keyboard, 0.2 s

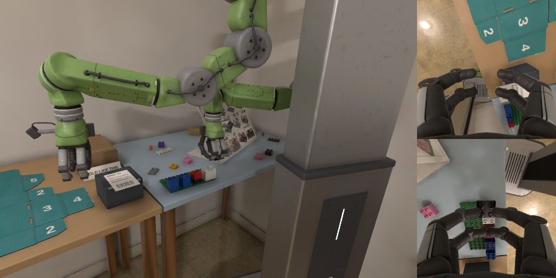R 25 384 857, 1 100 0, 53 0 -85, 16, tips 19 -16 131, 18 16 131, -18 7 127, -18 -7 127. L -321 310 564, 0 100 0, -32 0 95, 32, tips 18 24 131, 18 -24 130, -18 -24 130, -18 24 131. Base. Camera 467, 1 34 94, 100 -3 0

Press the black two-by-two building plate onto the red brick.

R> a32 s27 q2 x15
